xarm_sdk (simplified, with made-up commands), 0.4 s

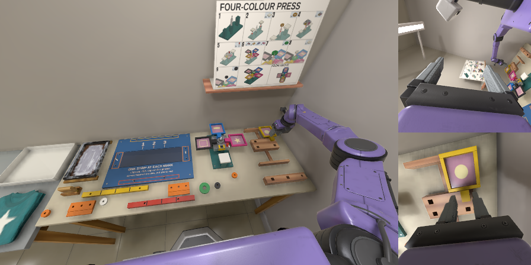R 596 -561 906, 17 0 -98, -3 -100 0, 37. L 215 252 1434, 14 -97 20, 0 -20 -98, 94. Base. Head -8 49. Camera 127 -11 1540, 65 -10 -75, -15 -99 0
right.set_servo_cartesian([595.9, -561.2, 905.8, -179.9, -10.0, -1.6])
right.set_gripper_position(335)
left.set_servo_cartesian([214.5, 252.5, 1433.7, -78.5, -1.8, -172.1])
left.set_gripper_position(850)
base.move(0.0, 0.0, 0.0)
head.move(-8.4, 48.9)

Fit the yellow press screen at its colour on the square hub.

right.set_servo_cartesian([595.2, -561.0, 871.2, -180.0, -10.0, -1.6])
left.set_servo_cartesian([214.6, 252.5, 1433.7, -78.5, -1.8, -172.1])
